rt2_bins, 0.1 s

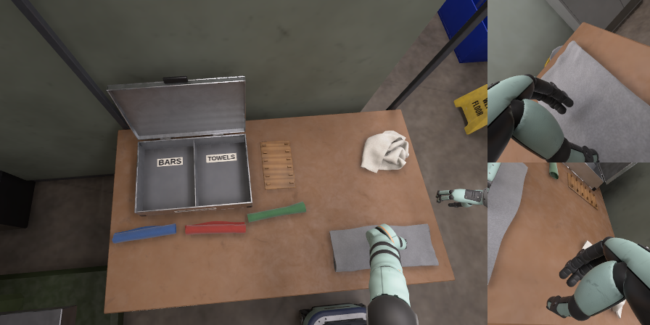R 629 -199 961, 0 0 -100, 50 86 0, 25, tips 13 21 105, 18 58 105, 3 58 105. L 509 0 888, 0 1 -100, 2 100 1, 57, tips 12 -4 104, 18 -74 105, 4 -75 105. Base. Camera 490 501 1891, 34 -3 -94, -9 -100 0

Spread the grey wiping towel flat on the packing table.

0 128 128 128 128 128 128 178 128 128 128 128 128 128 128 128 128 128 128 126 128 128 128 72 128 128 128 128 128 128 128 128 128 128 128 128
